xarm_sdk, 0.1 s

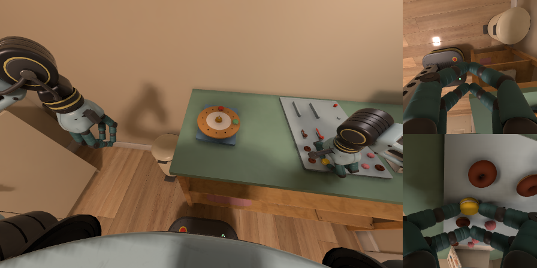R 385 -428 13, 9 -38 -92, 97 23 0, 19, tips 19 -18 108, 19 17 108, -19 6 108, -19 -6 108. L 323 316 127, 0 -1 -100, 98 -17 1, 0, tips 18 5 130, 19 -8 130, -19 -7 130, -19 6 130. Base. Camera 126 8 455, 60 6 -80, 11 -99 0
right.set_servo_cartesian([384.9, -427.9, 13.5, 180.0, 23.1, 103.3])
right.set_gripper_position(144)
right.move_thumb(18.6, -17.8, 108.0)
right.move_index(18.6, 17.3, 107.8)
right.move_middle(-18.6, 6.4, 107.8)
right.move_ring(-18.6, -6.5, 107.8)
left.set_servo_cartesian([323.1, 315.6, 126.7, 179.7, 0.6, 80.0])
left.set_gripper_position(0)
left.move_thumb(18.5, 4.8, 130.1)
left.move_index(18.6, -8.3, 130.4)
left.move_middle(-18.6, -7.3, 130.4)
left.move_ring(-18.6, 5.8, 130.0)
base.move(0.0, 0.0, 0.0)

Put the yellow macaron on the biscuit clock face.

right.set_servo_cartesian([385.4, -428.1, 19.4, 179.9, 23.2, 103.2])
right.set_gripper_position(120)
right.move_thumb(18.6, -16.8, 107.9)
right.move_index(18.6, 15.3, 107.8)
right.move_middle(-18.6, 5.4, 107.7)
right.move_ring(-18.6, -5.5, 107.8)
left.set_servo_cartesian([323.1, 315.7, 126.7, 179.7, 0.5, 80.0])
left.move_thumb(18.5, 2.4, 129.2)
left.move_index(18.6, -5.1, 128.7)
left.move_middle(-18.6, -3.7, 128.7)
left.move_ring(-18.6, 1.6, 128.9)
base.move(0.2, 0.2, 0.0)
